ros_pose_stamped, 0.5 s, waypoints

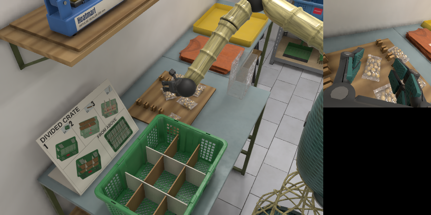R 832 -145 129, 62 -53 -57, -65 -76 -1, 68. Camera 234 889 1134, 39 -60 -70, -85 -52 -2
pose: {position: {x: 0.8317, y: -0.1445, z: 0.1285}, orientation: {x: 0.830, y: -0.311, z: 0.435, w: 0.158}}
gripper: {position: 0.0677}

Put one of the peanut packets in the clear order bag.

pose: {position: {x: 0.8428, y: -0.1554, z: 0.1030}, orientation: {x: 0.832, y: -0.305, z: 0.437, w: 0.157}}
